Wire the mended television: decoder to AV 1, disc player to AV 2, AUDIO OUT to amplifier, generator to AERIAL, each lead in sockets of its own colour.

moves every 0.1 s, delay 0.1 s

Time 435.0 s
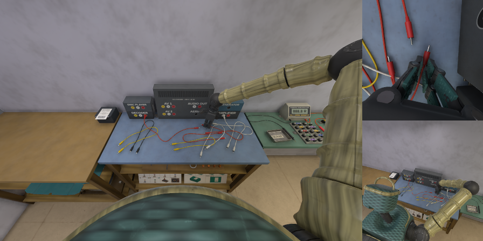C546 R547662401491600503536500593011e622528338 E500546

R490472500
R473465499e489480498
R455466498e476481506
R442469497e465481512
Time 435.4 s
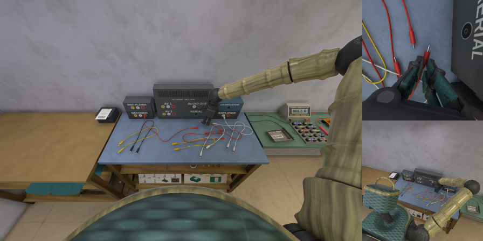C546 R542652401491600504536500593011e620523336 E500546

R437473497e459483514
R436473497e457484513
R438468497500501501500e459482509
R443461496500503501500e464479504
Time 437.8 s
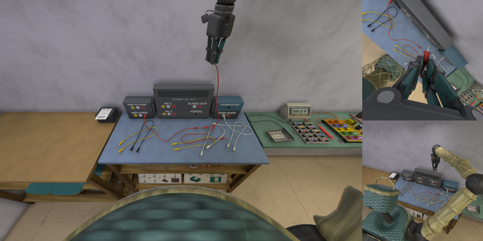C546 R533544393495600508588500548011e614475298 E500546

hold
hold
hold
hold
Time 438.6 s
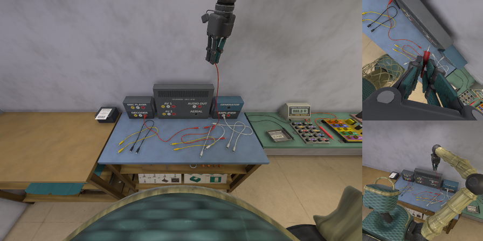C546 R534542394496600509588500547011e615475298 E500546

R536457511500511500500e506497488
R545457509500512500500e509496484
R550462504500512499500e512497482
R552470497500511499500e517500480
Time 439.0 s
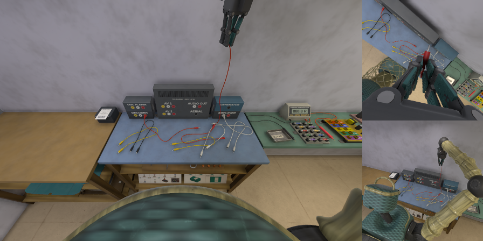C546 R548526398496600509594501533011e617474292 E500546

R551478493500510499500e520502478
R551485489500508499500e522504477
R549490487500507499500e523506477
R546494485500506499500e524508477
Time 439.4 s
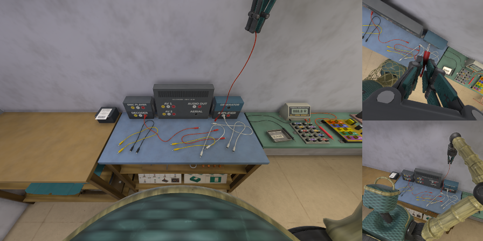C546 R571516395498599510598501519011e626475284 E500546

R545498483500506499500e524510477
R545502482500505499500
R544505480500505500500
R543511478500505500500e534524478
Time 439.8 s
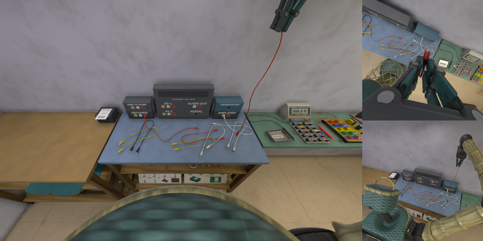C546 R593515388499599511600500510011e640481270 E500546

R542517475500505499500e541535480
R540527473499504499500e540537477
R535537470499504500500e537537473
R523547468e539546476
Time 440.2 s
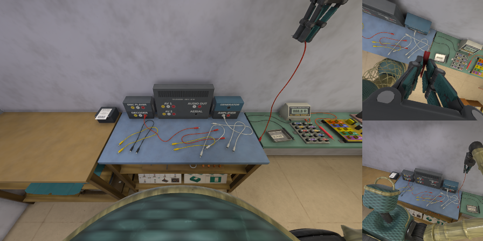C546 R611524377499599511600500503011e656496260 E500546

R512555468500502499500e541558482
R504563471e537562488
R497567473e531561490
R490568476e523553492
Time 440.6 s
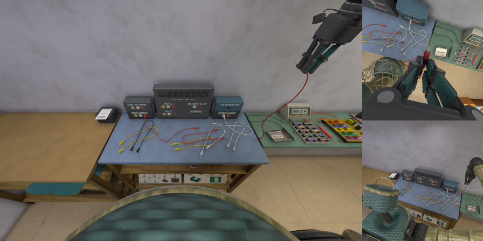C546 R616549363501599511600499500011e673522253 E500546

R484568480e517544494
R479568486e512535499
R475568492
R471566498
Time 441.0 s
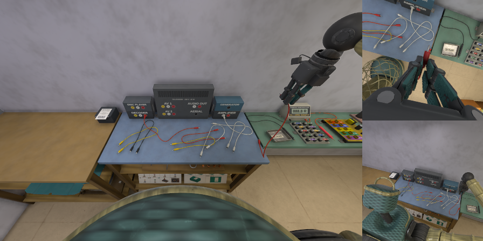C546 R609579356501599511600499500011e678537253 E500546

R467563504
R466561509500500501500e490484530
R469559514e486484538
R480554526e483484543
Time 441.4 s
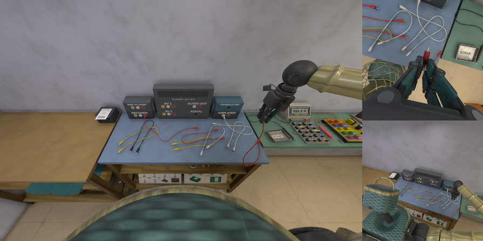C546 R596607358501600510600499500011e674530266 E500546

R492548539e481486546
R498544546e479491549
R499544547e478496550
R499544548e477502550
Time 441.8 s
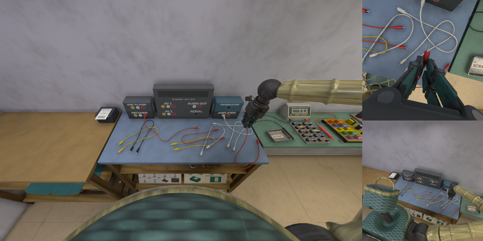C546 R592628374500600509600500500011e664526287 E500546

R499543547e475504549
R499540543e474503546
R499536537
R500528528
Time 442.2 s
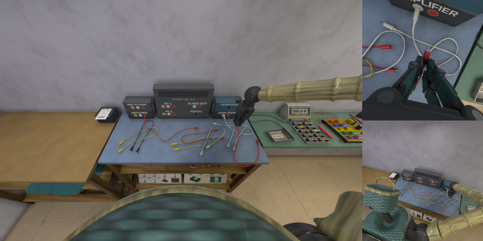C546 R592645390500600509600500500011e656527303 E500546

R500520519
R500509511
hold
hold
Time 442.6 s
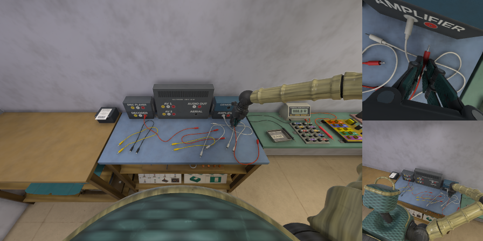C546 R592654399500599510600500500011e650530312 E500546

hold
R496499507
R493499513
R492499516
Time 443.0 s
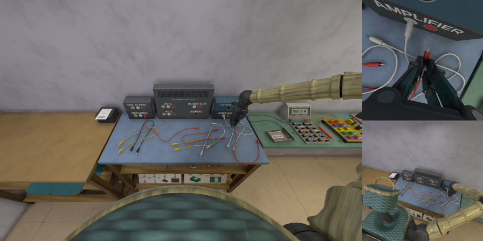C546 R591654400500599510600500500011e649530313 E500546

R495498515e494504509
R498498512e497504505
R500500508501500500500
R499500507
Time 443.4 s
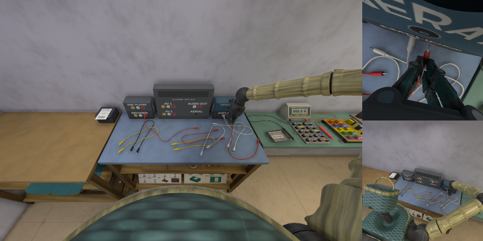C546 R590654407500599510600500500011e646531318 E500546

R499499506501500500500
hold
hold
hold
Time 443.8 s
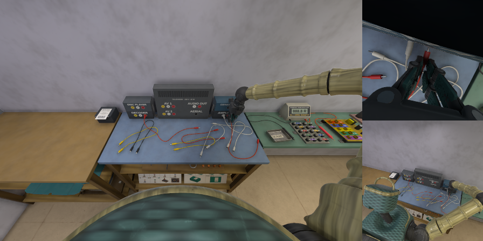C546 R589654408500599511600500500011e645531319 E500546

R500499508502499500500
R500499513
R499499515503500500500
R499499516
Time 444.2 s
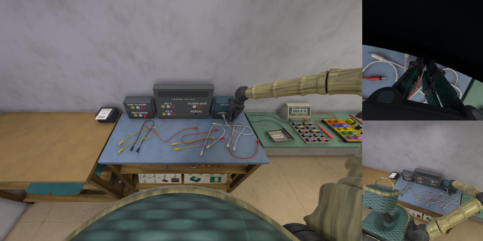C545 R590654411500599511600500500011e644531321 E500546

R500499513
R500499512
R501499507503500500500
R501499502501500500500
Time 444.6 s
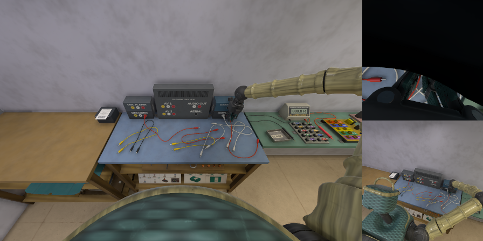C545 R589654411500599510600500500011e644531321 E500546

R500499501
hold
hold
R499499502501500500515
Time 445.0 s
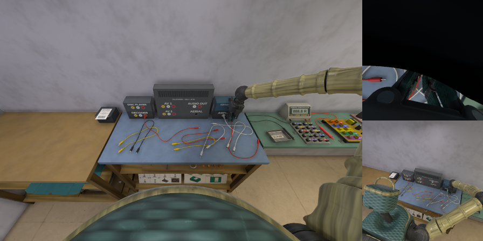C546 R590654411500599510600500500011e644531320 E500546

hold
hold
hold
R499493499e503500497
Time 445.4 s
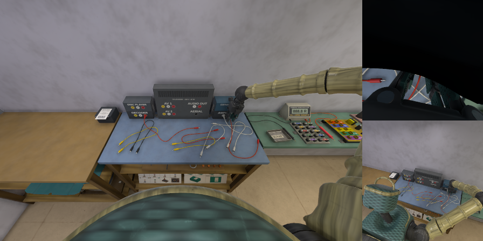C546 R590654411500599512600500500026e644531320 E500546

R499483495e506497492
R495480488499508500500
R486486480499521500500
R478494478499531500500e487480503
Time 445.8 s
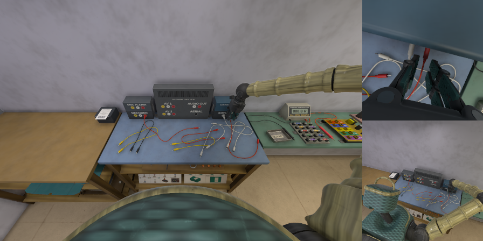C546 R587647406501599511599500486026e644526317 E500546

R474499479499537500500e480480509
R473502481499541500500e476481513
R472504481499542500500e473483516
R472504482500541500500e474484515
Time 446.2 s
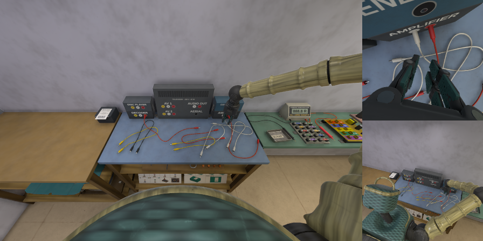C546 R577648399506599508579500439026e638519320 E500546

R473504483500539500500e474486514
R478505485499534500500e478490512
R484505490499524501500
R491504494500514501500
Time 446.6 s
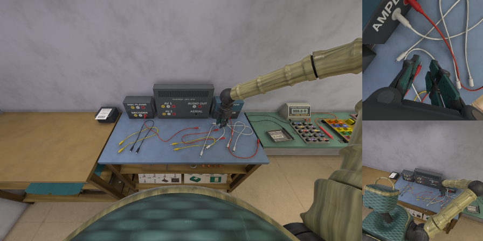C546 R566650392509600503535500406026e626513327 E500546

hold
R499500499500501500500
hold
hold
R496510501
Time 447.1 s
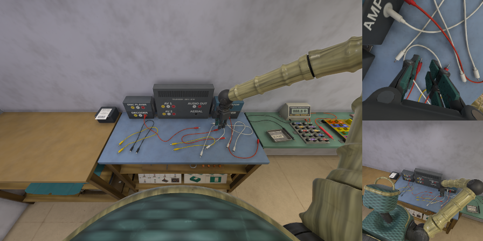C546 R565651391509600503530500405026e624512327 E500546

R492520502500499500500
R492523502e490512515
R495520501e494512512
R497514499e496509508
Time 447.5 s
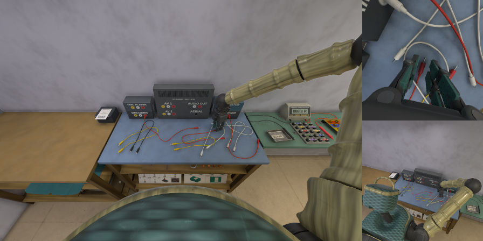C546 R563660391509600503531500405026e621517333 E500546

R496510498e495505506
R491504497e494501504
R487501496e491499505
R485501495e491499505
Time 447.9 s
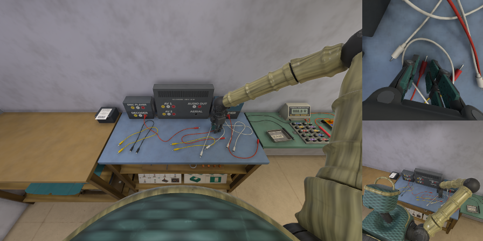C546 R560662391509600503531500405026e619518335 E500546

R486501495e492500505
R491501497
hold
R499501499
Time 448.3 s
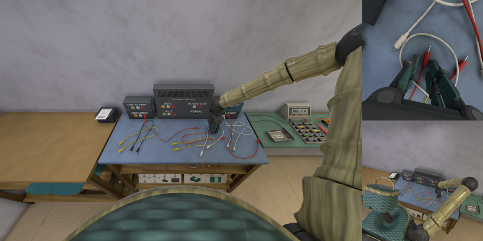C546 R556662389509600503531500405026e616517336 E500546

hold
R499501499500499500490
R499501500500499500490
R500501500500500500475
hold
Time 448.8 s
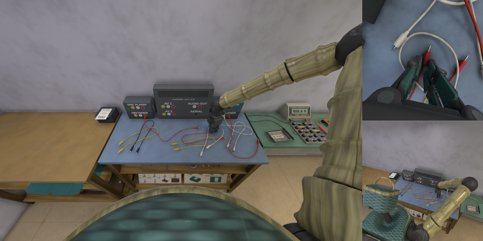C546 R556662389509600503531500405016e616517336 E500546

hold
hold
R500499500
R499489500
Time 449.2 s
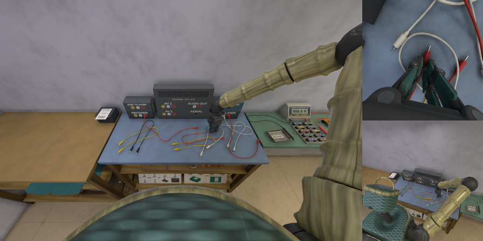C546 R556662389509600503531500405011e616517336 E500546

R496476498500498500500e504487490
R485466490500492500500e502480487
R473465480500486499500e496478489
R461474471500480499500e486480496
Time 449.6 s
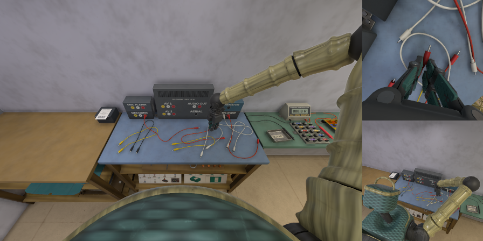C546 R550650385509600505542501409011e616510332 E500546

R453485467499476499500e479485503
R449493468499474500500e473490509
R448496474500473500500e470495513
R446497489500471500500e468501517
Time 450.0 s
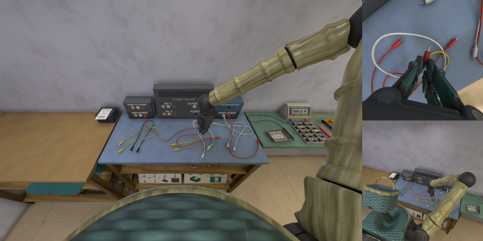C546 R532645373508599507569500427011e608505333 E500546

R444497504500471500500e466507520
R445497521500472501500e468511520
R448497532500473501500e471515520
R451497537500474501500e473519520
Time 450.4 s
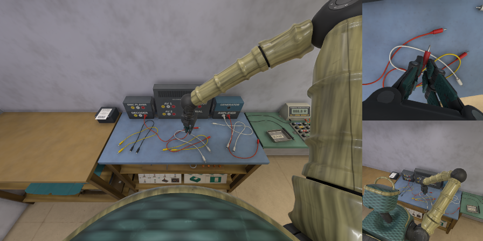C546 R508644377505599510593499462011e593507341 E500546

R453499539501475501500e474523520
R460505539501479501500e477524519
R470512536501485501500e480526518
R484516528501492501500e487523514
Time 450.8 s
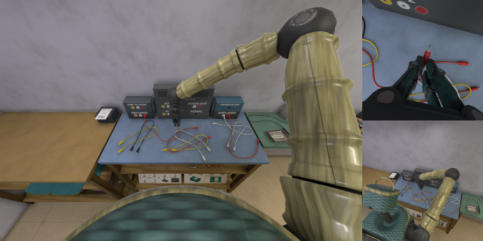C546 R490645393501599511600500495011e581516350 E500546

R495517519501497500500e493517509
R500510510
hold
R501500501
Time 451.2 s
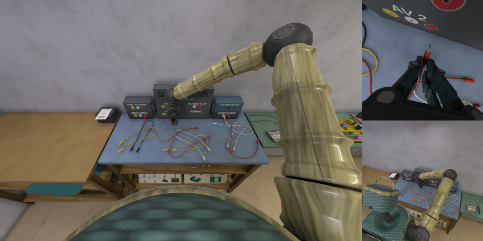C546 R487650399500599511600500500011e577524354 E500546

hold
hold
hold
R496499507
R493499514
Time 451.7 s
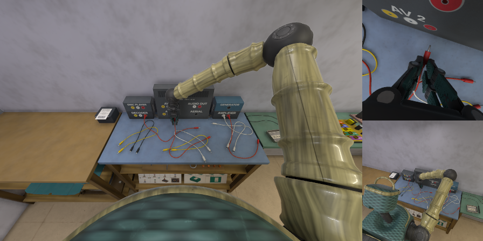C546 R487651399500599511600500500011e577524354 E500546

R494499516
R496499514
R498499511501500501500
R499500509e501506502
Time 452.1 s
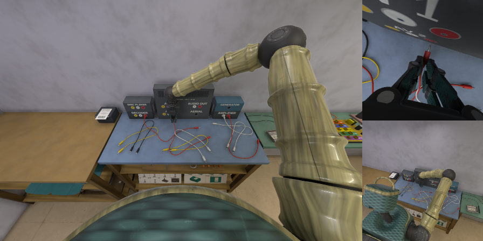C546 R485650405500599511600500500011e574526356 E500546

R500500507501500500500
R500500507
R500499505
R500499503501500500500
